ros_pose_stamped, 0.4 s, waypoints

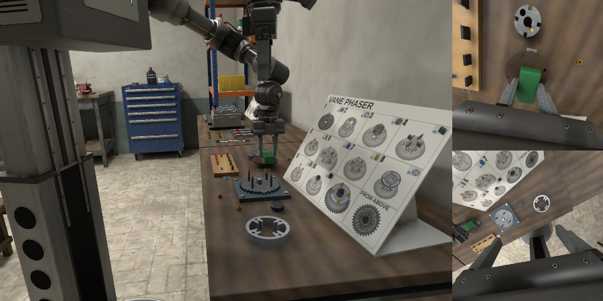R 456 9 339, 0 0 -100, 0 -100 0, 110. L 445 365 57, -1 0 -100, 96 29 -1, 39. Base. Camera 493 -628 352, -19 94 -27, 98 19 -3
right_pose: {position: {x: 0.4558, y: 0.0088, z: 0.3392}, orientation: {x: -1.000, y: 0.000, z: -0.001, w: 0.000}}
right_gripper: {position: 0.1100}
left_pose: {position: {x: 0.4453, y: 0.3647, z: 0.0567}, orientation: {x: -0.596, y: -0.803, z: 0.003, w: 0.005}}
left_gripper: {position: 0.0387}
base: {forward: 0.0000, left: 0.0000, turn_left: 0.000}

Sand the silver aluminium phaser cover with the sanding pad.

right_pose: {position: {x: 0.4568, y: 0.0097, z: 0.3388}, orientation: {x: -1.000, y: 0.000, z: 0.000, w: 0.000}}
left_pose: {position: {x: 0.4343, y: 0.3988, z: 0.0517}, orientation: {x: -0.596, y: -0.803, z: 0.000, w: 0.002}}
left_gripper: {position: 0.0284}
base: {forward: 0.0001, left: 0.0000, turn_left: -0.001}
